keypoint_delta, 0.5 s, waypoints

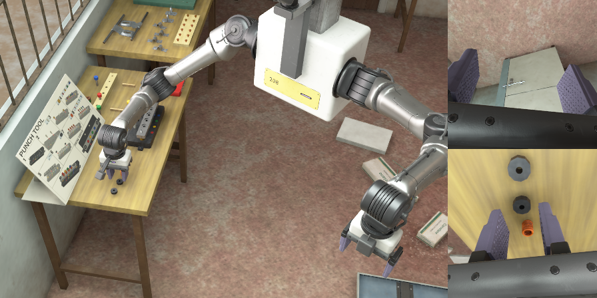R -329 1380 1285, 0 100 0, -99 0 17, 38. L 333 991 694, 0 100 0, 78 0 -62, 94. Base. Camera 1428, 2 70 72, 100 -2 0

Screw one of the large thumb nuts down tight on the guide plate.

R500532500500500500500500500 L500500500 B500500500
